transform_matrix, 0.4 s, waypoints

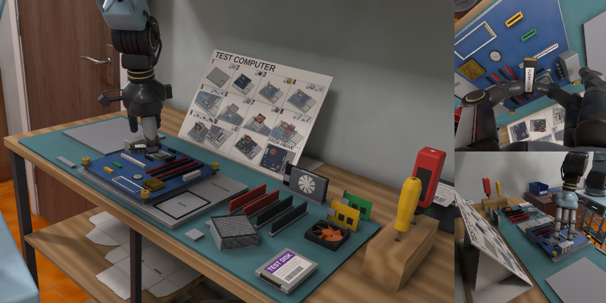R 549 311 91, 18 9 -98, 33 93 15, 14, tips 0 -22 158, 30 100 173, 0 15 160, -30 101 173. Base. Camera 79 -598 514, 57 72 -39, 80 -59 8
matrix: -0.928 0.326 0.179 0.549 0.345 0.934 0.090 0.311 -0.138 0.145 -0.980 0.091; gripper: 0.014; thumb: 0.000 -0.022 0.158; index: 0.030 0.100 0.173; middle: 0.000 0.015 0.160; ring: -0.030 0.101 0.173
base: 0.000 0.000 0.000

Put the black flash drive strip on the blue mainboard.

matrix: -0.624 0.752 0.213 0.500 0.771 0.637 0.007 0.263 -0.130 0.169 -0.977 0.091; gripper: 0.000; thumb: 0.000 -0.018 0.156; index: 0.030 0.100 0.174; middle: 0.000 0.010 0.157
